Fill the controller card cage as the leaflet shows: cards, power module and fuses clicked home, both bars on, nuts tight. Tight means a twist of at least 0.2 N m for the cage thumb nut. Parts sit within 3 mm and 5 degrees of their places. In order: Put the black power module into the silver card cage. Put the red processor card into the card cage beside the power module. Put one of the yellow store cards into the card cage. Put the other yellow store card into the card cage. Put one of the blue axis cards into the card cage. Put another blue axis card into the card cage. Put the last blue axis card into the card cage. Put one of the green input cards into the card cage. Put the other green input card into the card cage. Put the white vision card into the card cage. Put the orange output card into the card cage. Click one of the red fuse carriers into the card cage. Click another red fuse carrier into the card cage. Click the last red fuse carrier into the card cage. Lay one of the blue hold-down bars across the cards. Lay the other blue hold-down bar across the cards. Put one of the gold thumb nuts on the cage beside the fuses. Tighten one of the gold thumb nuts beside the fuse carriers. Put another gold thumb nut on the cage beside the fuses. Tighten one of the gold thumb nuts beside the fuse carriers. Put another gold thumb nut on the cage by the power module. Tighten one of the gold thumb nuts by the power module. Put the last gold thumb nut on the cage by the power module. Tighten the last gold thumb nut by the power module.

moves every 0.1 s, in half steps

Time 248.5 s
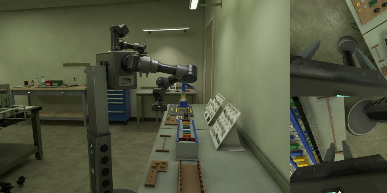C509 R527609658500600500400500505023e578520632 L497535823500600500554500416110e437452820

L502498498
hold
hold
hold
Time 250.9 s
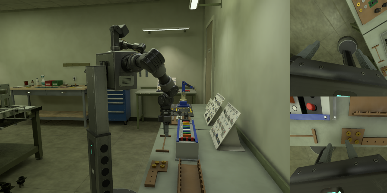C509 R531610578500600500514500401040e512497540 L497535822500600500554500416110e436452820

R429500409500434500500
R430502411500434500500
R432510413500436500500e404474493
R438526419500442500500e426496498
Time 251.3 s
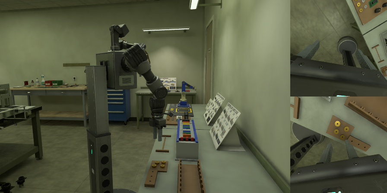C509 R517611560500600500555500417040e491491537 L497535823500600500554500416110e436452820

R457560444500460500500e466534498
R481586471500480500500e490568496 Le500504500
R497590488500492500500e458606500
R502580496e412632512
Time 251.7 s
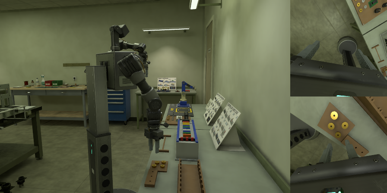C509 R513627554500600500566500425040e483503536 L497535822500600500554500416110e436453820

R500572502e403642527
R496566504e426630536
R498562502e448606537
R500542502e471568527
